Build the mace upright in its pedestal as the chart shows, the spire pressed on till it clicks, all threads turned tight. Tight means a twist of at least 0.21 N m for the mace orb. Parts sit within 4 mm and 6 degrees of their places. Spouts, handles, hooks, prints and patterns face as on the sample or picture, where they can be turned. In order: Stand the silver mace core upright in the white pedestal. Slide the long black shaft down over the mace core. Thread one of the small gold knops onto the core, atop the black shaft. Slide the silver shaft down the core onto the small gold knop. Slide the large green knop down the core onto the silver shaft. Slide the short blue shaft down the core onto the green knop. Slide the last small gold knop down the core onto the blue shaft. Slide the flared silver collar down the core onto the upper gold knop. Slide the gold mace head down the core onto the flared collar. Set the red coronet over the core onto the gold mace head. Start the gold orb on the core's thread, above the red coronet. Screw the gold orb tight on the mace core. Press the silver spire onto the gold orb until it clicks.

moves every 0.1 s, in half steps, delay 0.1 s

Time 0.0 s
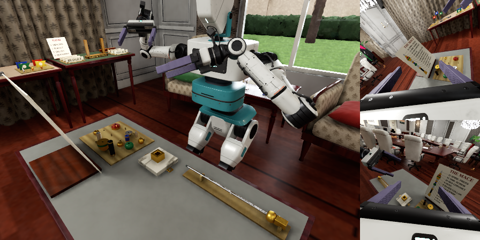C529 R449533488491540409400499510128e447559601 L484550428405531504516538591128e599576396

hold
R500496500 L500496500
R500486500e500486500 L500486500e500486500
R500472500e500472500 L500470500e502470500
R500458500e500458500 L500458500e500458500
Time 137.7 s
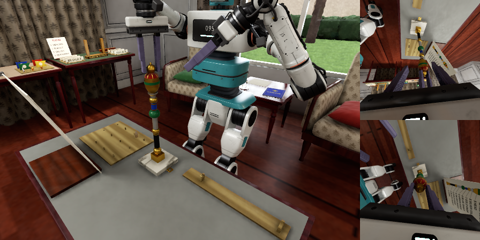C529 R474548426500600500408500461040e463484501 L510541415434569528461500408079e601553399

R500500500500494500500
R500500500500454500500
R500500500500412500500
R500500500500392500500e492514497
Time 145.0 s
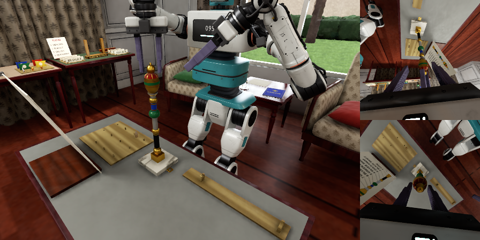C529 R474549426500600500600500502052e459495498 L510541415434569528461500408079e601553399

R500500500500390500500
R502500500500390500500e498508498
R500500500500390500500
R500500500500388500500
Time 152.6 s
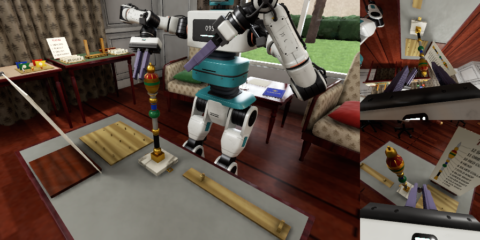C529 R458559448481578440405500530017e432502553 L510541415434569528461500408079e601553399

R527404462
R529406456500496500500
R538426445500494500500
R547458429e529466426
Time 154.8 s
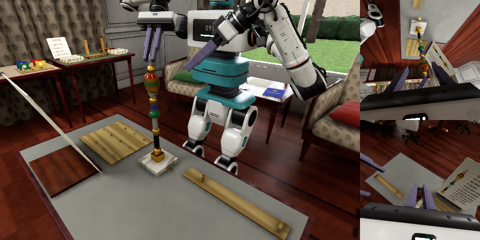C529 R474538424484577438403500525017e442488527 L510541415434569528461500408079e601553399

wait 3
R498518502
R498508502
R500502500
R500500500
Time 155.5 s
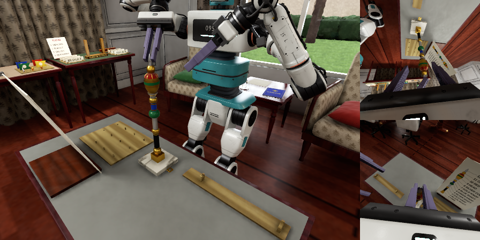C529 R474538424484577438403500525017e442489527 L510541415434569528461500408079e601553399

R500498500
hold
hold
R500498502500500500540
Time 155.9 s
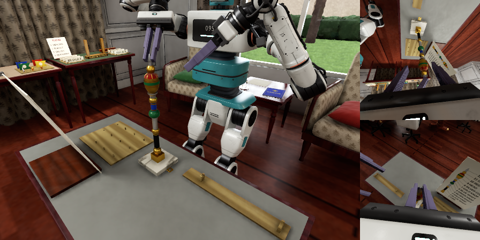C529 R474538424484578439403500525017e442488527 L510541415434569528461500408079e601553399

R500498502500500500540
R500498500500500500540
R502498500502500500540
R502498500502500500540
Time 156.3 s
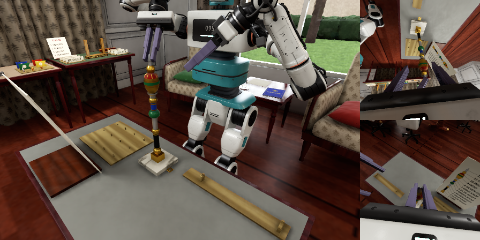C529 R474538424484578439403500525027e442489527 L510541415434569528461500408079e601553399

R500502500500500500522
hold
hold
R503498508
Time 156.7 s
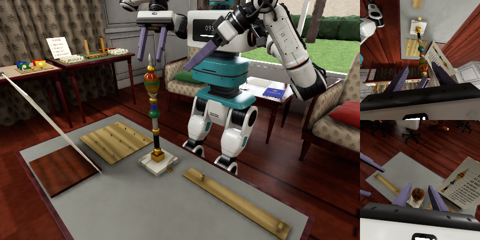C529 R474538424484578439403500525057e442488527 L510541415434569528461500408079e601553399

R506492523
R509486543e498484532
R511480565
R497480574
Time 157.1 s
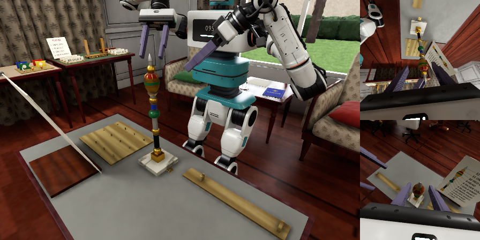C529 R475536431484578439403500525060e441487530 L510541415434569528461500408079e601553399

R465484570
R438492558
R425498547
R432500533e488524561
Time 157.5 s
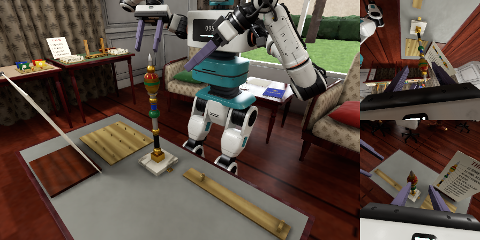C529 R467533445484578439403500525060e437489546 L510541415434569528461500408079e601553399

R448500522
R469500512
R488502505
hold
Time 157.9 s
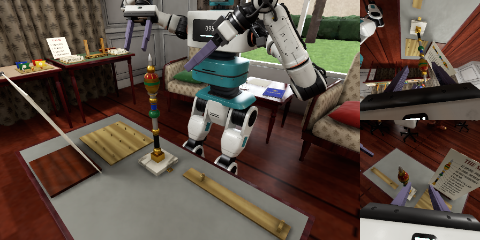C529 R457533449485578439403500525060e435494556 L510541415434569528461500408079e601553399

hold
hold
hold
hold
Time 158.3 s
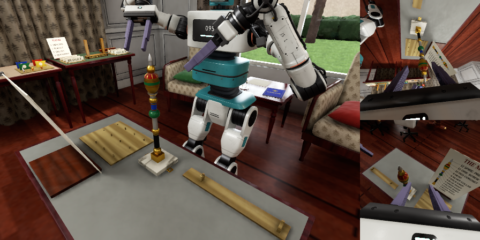C529 R457533449484578439403500525060e435494556 L510541415434569528461500408079e601553399

hold
hold
hold
hold
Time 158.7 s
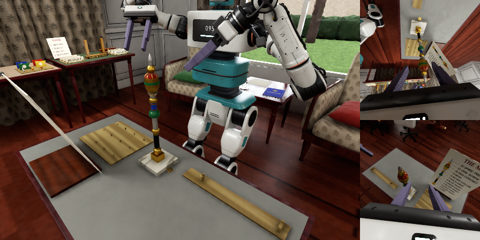C529 R457533449484578439403500525060e435494556 L510541415434569528461500408079e601553399

done
